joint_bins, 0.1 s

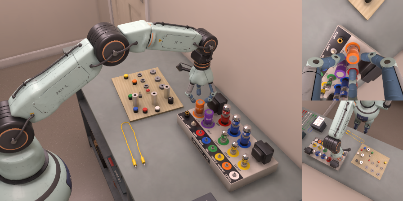R joints 1 51 55 0 68 -3, 656 -11 141, 1 0 -100, 100 4 1, 41, tips 0 -28 146, 25 14 146, -24 14 146. Torso joints 308. Base. Camera 84 -777 951, 32 68 -66, 89 -46 -4

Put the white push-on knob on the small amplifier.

126 122 136 128 125 122 79 128 128 128 128 128 128 128 128 128 128 128 128 128
